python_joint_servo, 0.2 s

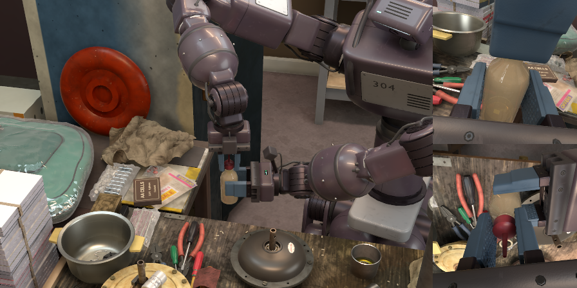R joints -35 129 57 116 107 -68 -160, 591 -305 201, -1 0 -100, -48 88 0, 24. L joints 121 13 -112 93 -34 -53 -41, 589 -304 143, 44 -90 -1, -90 -44 0, 41. Torso joints 124. Camera 1664 220 1072, -73 -38 -56, -45 89 -1
right.servo_j([-0.619, 2.250, 1.002, 2.018, 1.864, -1.194, -2.786])
right.gripper.move(0.024)
left.servo_j([2.119, 0.225, -1.949, 1.627, -0.596, -0.929, -0.723])
left.gripper.move(0.041)
torso.move(0.124)

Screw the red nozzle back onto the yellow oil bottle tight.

right.servo_j([-0.632, 2.257, 0.992, 2.019, 1.853, -1.172, -2.782])
right.gripper.move(0.021)
left.gripper.move(0.039)
